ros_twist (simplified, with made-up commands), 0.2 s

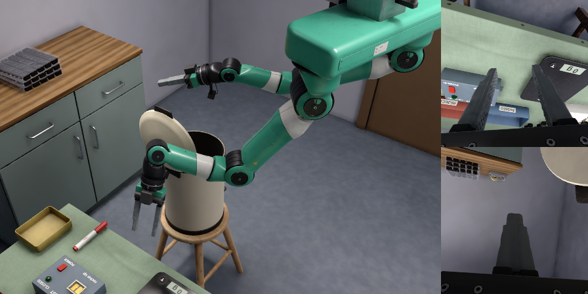R 532 321 1099, 72 62 -32, -65 76 1, 0. L 202 612 870, -16 36 -92, -81 -58 -8, 50. Base. Camera -660 1035 1945, 60 -49 -63, -62 -78 2

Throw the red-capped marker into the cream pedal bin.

right_twist: {linear: {x: 0.000, y: 0.000, z: 0.000}, angular: {x: 0.00, y: 0.00, z: 0.00}}
right_gripper: {position: 0.000}
left_twist: {linear: {x: 0.000, y: 0.000, z: 0.000}, angular: {x: 0.00, y: 0.00, z: 0.00}}
left_gripper: {position: 0.050}
cmd_vel: {linear: {x: -0.081, y: 0.267}, angular: {z: -0.56}}
